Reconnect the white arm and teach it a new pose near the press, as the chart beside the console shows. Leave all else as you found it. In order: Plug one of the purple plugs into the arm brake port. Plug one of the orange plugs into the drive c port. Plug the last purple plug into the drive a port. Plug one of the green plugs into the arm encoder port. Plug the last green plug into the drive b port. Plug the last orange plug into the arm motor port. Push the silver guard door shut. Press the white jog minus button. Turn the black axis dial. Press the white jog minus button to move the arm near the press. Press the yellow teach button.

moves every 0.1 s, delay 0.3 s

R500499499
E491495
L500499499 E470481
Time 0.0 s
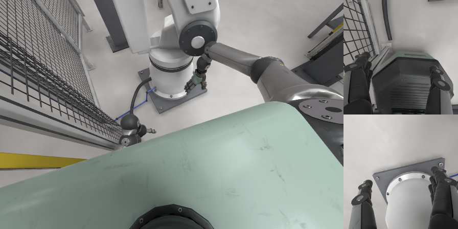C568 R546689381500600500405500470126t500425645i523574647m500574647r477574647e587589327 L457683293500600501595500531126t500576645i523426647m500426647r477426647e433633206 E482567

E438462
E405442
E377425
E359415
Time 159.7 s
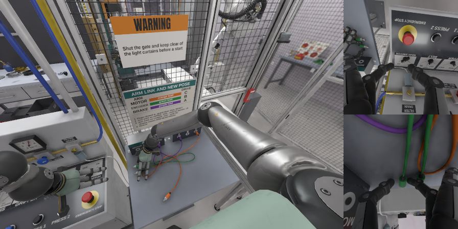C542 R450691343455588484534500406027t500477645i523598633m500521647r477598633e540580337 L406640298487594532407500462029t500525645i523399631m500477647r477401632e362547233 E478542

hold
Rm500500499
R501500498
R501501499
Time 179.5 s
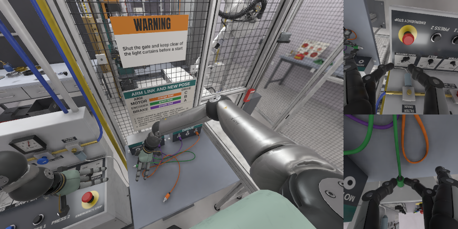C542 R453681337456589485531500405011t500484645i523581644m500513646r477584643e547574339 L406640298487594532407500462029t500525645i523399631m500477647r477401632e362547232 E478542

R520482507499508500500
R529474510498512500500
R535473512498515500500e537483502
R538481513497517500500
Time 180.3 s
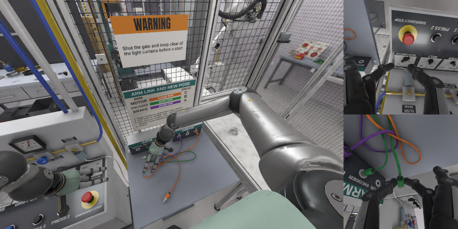C542 R471669344453588495504496400011t500484645i523577645m500513646r477587641e567567340 L406640298487594532407500462029t500525645i523399631m500477647r477401632e362547232 E478542

R537501512497518501500
R536500513498518501500e529499488
R537501514497518501500e528499487
R536501513497517501500e526498487
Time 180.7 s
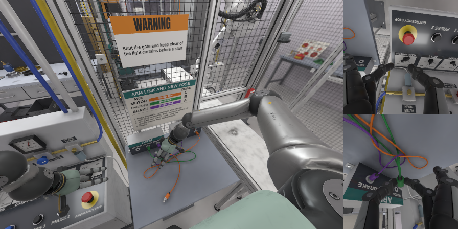C542 R487669350452588504477491403011t500484645i523577645m500513646r477587641e584567336 L406640298487594532407500462029t500525645i523399631m500477647r477401632e362547232 E478542

R537501513497518501500
R537501513498518501500
R536501512498518501500m500480491
R536501512497518501500m500481491
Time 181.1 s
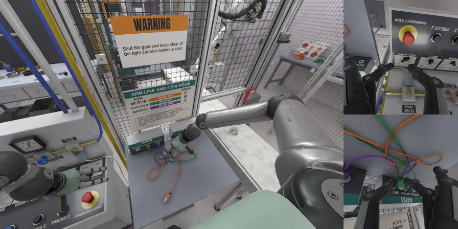C542 R503670357453587513452487413011t500484645i523577645m500513646r477587641e597567330 L406640298487594532407500462029t500525645i523399631m500477647r477401632e361547232 E478542

R536500513497518500500t500515493m500478489r500502499
R535501513498518500500t500518492m500474486
R535501513498518501500t500520490m500470483
R535501513497518501500t500523488m500466480e513495489
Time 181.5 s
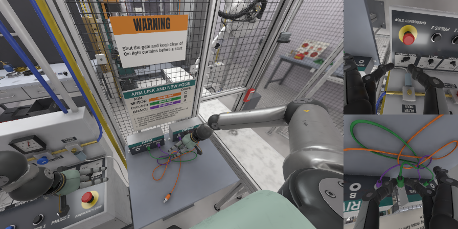C542 R519670363456587522430482431011t500484645i523577645m500513646r477587641e608567323 L406640298487594532407500462029t500525645i523399631m500477647r477401632e361547232 E478542

R532504517497516501500t500525487m500463477
R524508522498514501500t500527485m500461474
R513513526499510500500t500526486
R501516528500505500500
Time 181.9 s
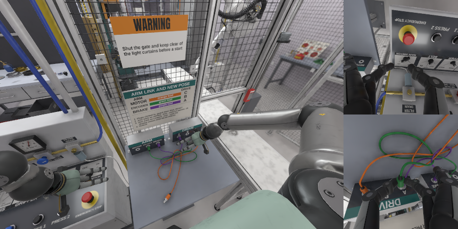C542 R534671369462588529414479453010t500485644i523577645m500513646r477589640e615566317 L406640298487594532407500462029t500525645i523399631m500477647r477401632e361547233 E478542

R494515524500502500500
R494512517
R496506509m500462475
R499501502t500523488m500465478
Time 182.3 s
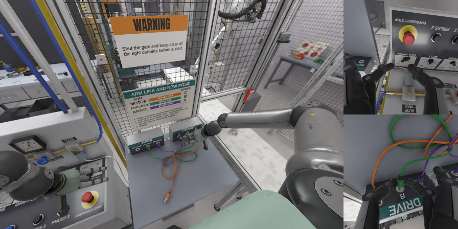C542 R538678381465588532409477464010t500485644i523577645m500513646r477589640e612568319 L406640298487594532407500462029t500525645i523399631m500477647r477401632e361547233 E478542

Rt500517492i500498501m500472485r500499501
Rt500511496i500497501m500481492r500498501
Ri500499501m500481491r500499501
hold
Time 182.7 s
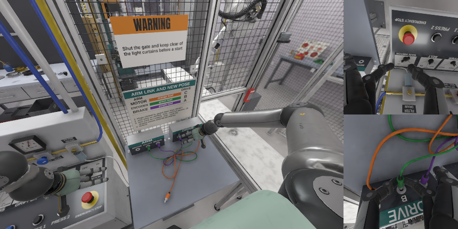C542 R537680385465588532409477464010t500485644i523577645m500513646r477589640e608570322 L406640298487594532407500462029t500525645i523399631m500477647r477401632e361547232 E478542

Rt500512495i500501499m500480491r500503498
hold
hold
hold
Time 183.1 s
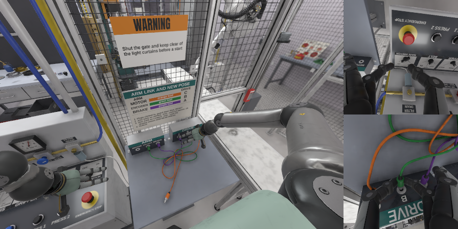C542 R537680385465588532409477464011t500484645i523576646m500513646r477586642e608570322 L406640298487594532407500462029t500525645i523399631m500477647r477401632e361547232 E478542

R500499501500499500500
R499499504499497500500
R498498505499497499500
R498498505
R498499504
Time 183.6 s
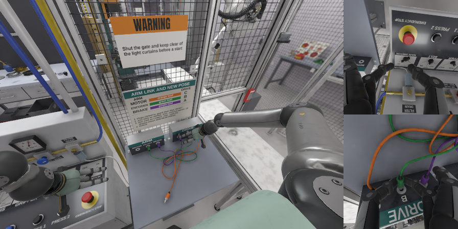C542 R537681385465588532410477463011t500484645i523576645m500513646r477586642e607570322 L406640298487594532407500462029t500525645i523399631m500477647r477401632e361547233 E478542

R499499504
R499499503
hold
hold
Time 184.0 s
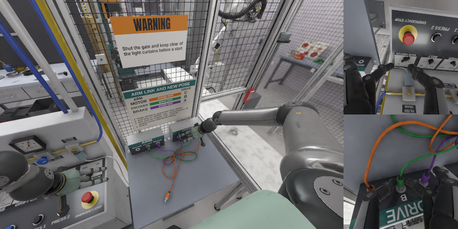C542 R536681388465589530410478462011t500484645i523576645m500513646r477586642e605570324 L406640298487594532407500462029t500525645i523399631m500477647r477401632e361547232 E478542

hold
hold
hold
R500499501
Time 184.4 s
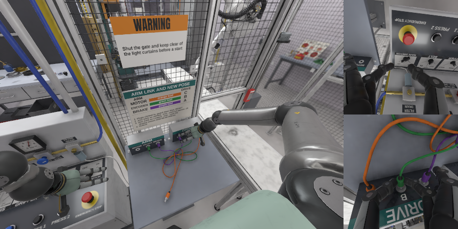C542 R536680388465589530410478462011t500484645i523576645m500513646r477586642e605571324 L406640298487594532407500462029t500525645i523399631m500477647r477401632e361547232 E478542

R499498503500499500500
R498498505t500515493i500501500m500476488
R497498506501499501500t500518492m500472485
R497498507501499501500t500520490m500468482
R497498507501499500500t500523489m500465479e492498506
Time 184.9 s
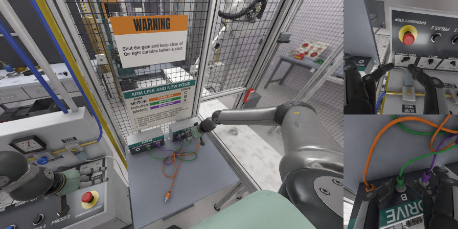C542 R535681389465589530411478461011t500484645i523576645m500513646r477586642e604571325 L406640298487594532407500462029t500525645i523399631m500477647r477401632e361547233 E478542

R496498509501499500500t500525487m500462475
R496497510501499500500t500526486m500460473
R495497510501499501500
hold
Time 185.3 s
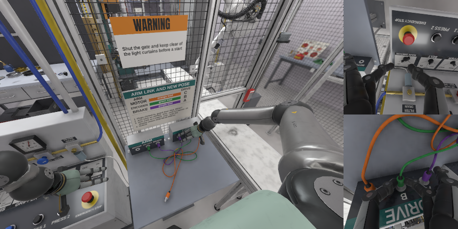C542 R535681391465589529411478460010t500485644i523578645m500513646r477586642e602570326 L406640298487594532407500462029t500525645i523399631m500477647r477401632e361547233 E478542

R497498507
hold
hold
hold
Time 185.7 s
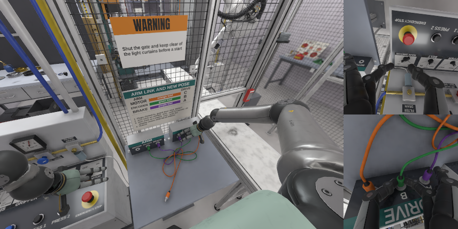C542 R534681392464589528412477459009t500486644i523578645m500513646r477586642e601570328 L406640299487594532407500462029t500525645i523399631m500477647r477401632e361547233 E478542

hold
hold
R498497504
R499497501
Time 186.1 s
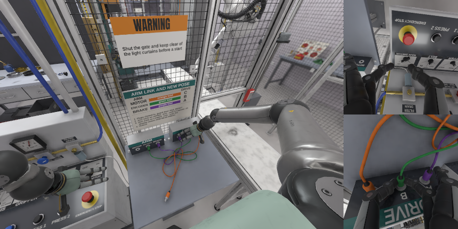C542 R534681392464589528412477459009t500486644i523578645m500513646r477586642e601571328 L406640299487594532407500462029t500525645i523399631m500477647r477401632e361547233 E478542

R500498498
R501498496
R501498495
hold
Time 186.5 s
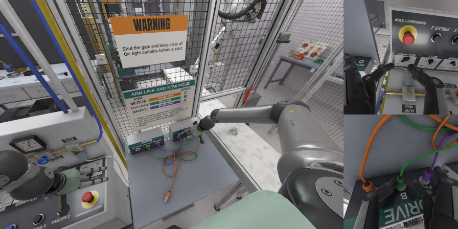C542 R534681392464589529412477459009t500486644i523578645m500513646r477586642e602570327 L406640299487594532407500462029t500525645i523399631m500477647r477401632e361547233 E478542

hold
R500498498
hold
hold
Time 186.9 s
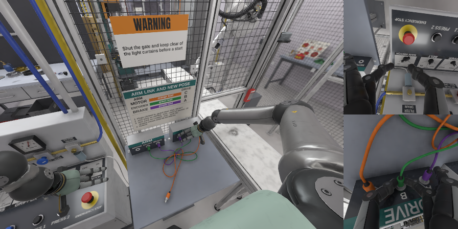C542 R535681390464588529412477459009t500486644i523578645m500513646r477586642e603570325 L406640298487594532407500462029t500525645i523399631m500477647r477401632e361547232 E478542

hold
Rt500515493m500474486r500502499
Rt500503499m500495498r500501500
Rt500499500m500501500
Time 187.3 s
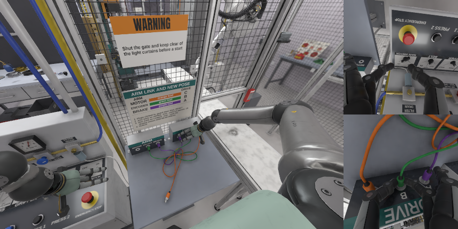C542 R535680391464588529412477459010t500485644i523578645m500513646r477587642e603570325 L406640298487594532407500462029t500525645i523399631m500477647r477401632e361547232 E478542

hold
Rt500500499
Rt500499500m500500499
Rt500496500i500502499m500503500r500502499
Rt500492501i500512494m500508500r500507495
Ri500514492r500512492
Ri500514492m500504500r500509493
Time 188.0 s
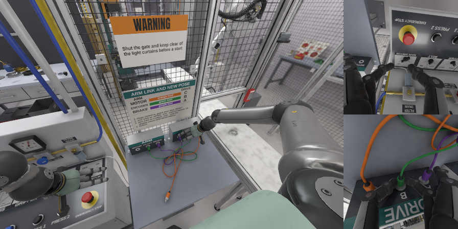C542 R535680391464588529412477458014t500483644i523578645m500516646r477585642e603570326 L406640298487594532407500462029t500525645i523399631m500477647r477401632e361547232 E478542

Rt500498500i500513491r500509493
R500499499i500510493r500508494
R500496498i500508494
R501489497i500505496r500503497
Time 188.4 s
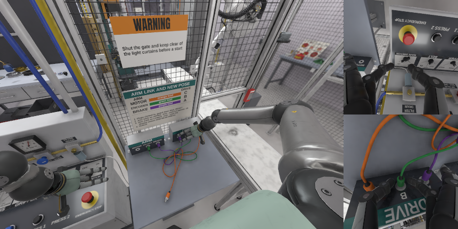C542 R535680391464588529412477458028t500477645i523590638m500523646r477594636e603570326 L406640298487594532407500462029t500525645i523399631m500477647r477401632e361547232 E478542

R503481494
R505473487r500503497
R506468479500499500500r500503498
R506468472501495500500
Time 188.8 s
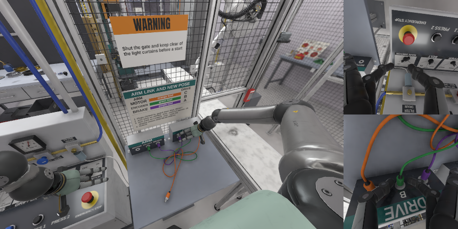C542 R535679390464588529412477458028t500476645i523602630m500523646r477601631e604569325 L406640298487594532407500462029t500525645i523399631m500477647r477401632e361547232 E478542

R503477470501491499500r500503497
R497489473501486499500
R492499479501483500500r500501499
R491503481501482500500
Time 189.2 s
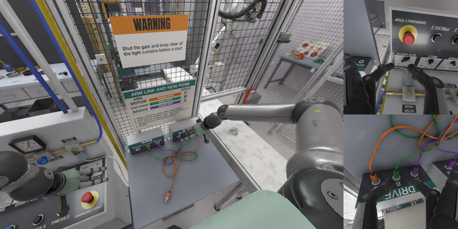C542 R537666382463588529413478456028t500476645i523603629m500523646r477601631e613564318 L406640298487594532407500462029t500525645i523399631m500477647r477401632e361547232 E478542

R491502482502482499500
R491501481502482499500e496498504
R491502480502481500500e495498505
R491502480502482500500
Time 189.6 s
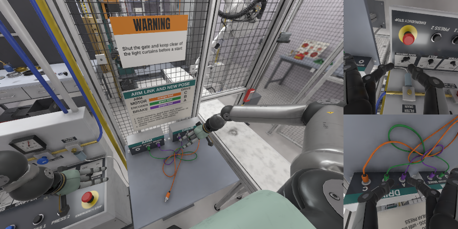C542 R535664372458588521426480436028t500476645i523603629m500523646r477603629e616563316 L406640298487594532407500462029t500525645i523399631m500477647r477401632e361547233 E478542

R491502481501483499500
R491502482501482499500
R490502481502482500500
R490501481502482500500
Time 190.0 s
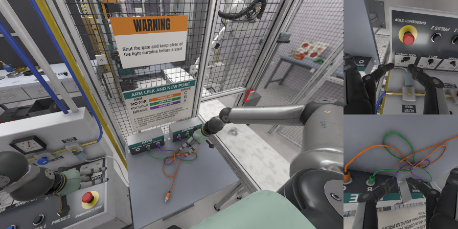C542 R531666364454588512446483417028t500476645i523603629m500523646r477603629e615563317 L406641298487594532407500462029t500525645i523399631m500477647r477401632e361547233 E478542

R491501480502482499500
R491502481502482499500
R490502481501482500500
R491502481501482500500e488499510
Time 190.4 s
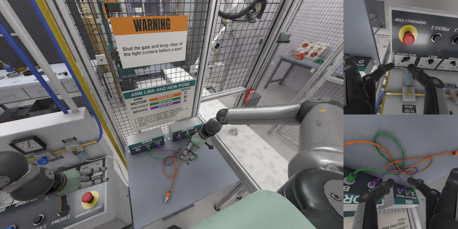C542 R526667356453588501470486406028t500476645i523603629m500523646r477603629e613563319 L406641298487594532407500462029t500525645i523399631m500477647r477401632e361547232 E478542

R491502481502483500500e488497510
R490502481502482501500
R491502481501482501500
R491502481501482501500
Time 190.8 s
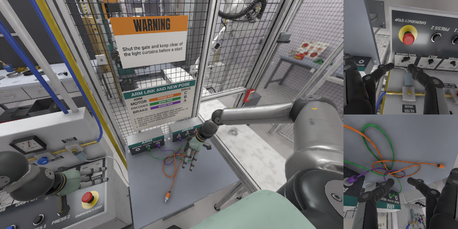C542 R522669348455589491497488401028t500476645i523603629m500523646r477603629e610563322 L406641298487594532407500462029t500525645i523399631m500477647r477401632e361547233 E478542

R491502481501482501500
R491502481501482501500
R490502481501482502500
R490502480501482502500
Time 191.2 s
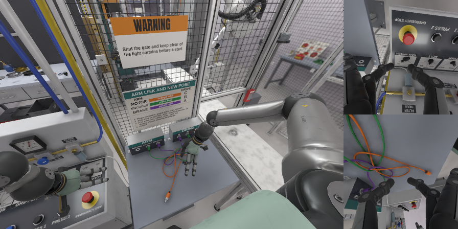C542 R518670340457588481524491403028t500476645i523603629m500523646r477603629e605563326 L406641298487594532407500462029t500525645i523399631m500477647r477401632e361547233 E478542

R491502481502483501500
R490502481502483501500e479498512
R490502480501482502500
R490502481501482502500
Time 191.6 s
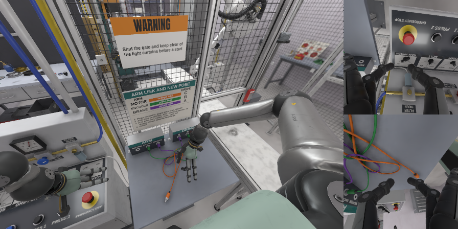C542 R514671331462588471550493413028t500476645i523603629m500523646r477603629e599563329 L406641298487594532407500462029t500525645i523399631m500477647r477401632e361547233 E478542

R491502481501482501500
R491502481501482501500
R490503480501483502500
R488506477501482502500
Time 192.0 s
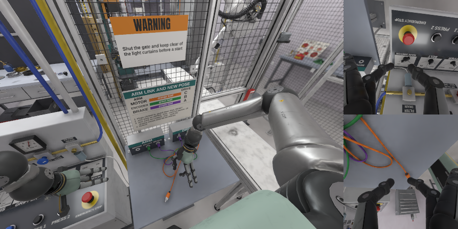C542 R510672323469588464571496430028t500476645i523603629m500523646r477603629e591562334 L406640298487594532407500462029t500525645i523399631m500477647r477401632e361547232 E478542

R488512474501484501500
R487521472501490501500
R487525473501495501500
R491520480
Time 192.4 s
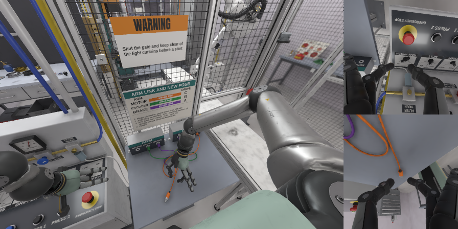C542 R505674314478588458587499452028t500476645i523603629m500523646r477603629e581564338 L406640298487594532407500462029t500525645i523399631m500477647r477401632e361547232 E478542

R496512488
R499505494e493502501
Re496500501
R500499500500500500500
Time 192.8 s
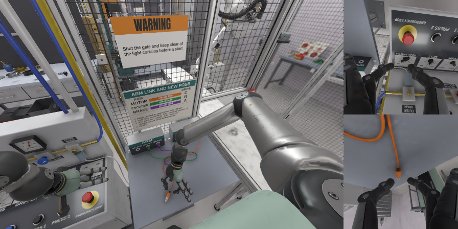C542 R500683304481588457592500461028t500476645i523603629m500523646r477603629e571571339 L406640298487594532407500462029t500525645i523399631m500477647r477401632e362547233 E478542

hold
R500500499500501500500
R499502499500503500500
R498503500500504500500
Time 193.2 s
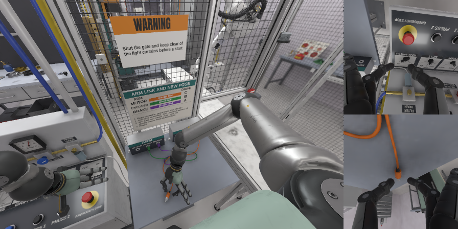C542 R500684303481588457592500461028t500476645i523603629m500523646r477603629e570571339 L406640298487594532407500462029t500525645i523399631m500477647r477401632e362547232 E478542

R498504500500503500500
R499505500500502500500
R499505499500502500500
R500505499500502500500
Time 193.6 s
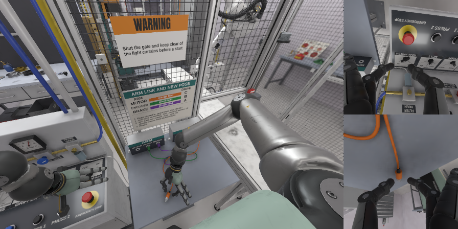C542 R499685303480588457590500457028t500476645i523603629m500523646r477603629e570573339 L406640298487594532407500462029t500525645i523399631m500477647r477401632e362547232 E478542

R500505499
R501505500
R501505500
R501505499
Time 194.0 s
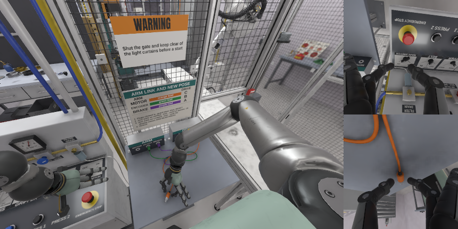C542 R498688303479588458589500455028t500476645i523603629m500523646r477603629e570574338 L406640298487594532407500462029t500525645i523399631m500477647r477401632e362547232 E478542

R500505498
R500505499
R501505500
R501499499
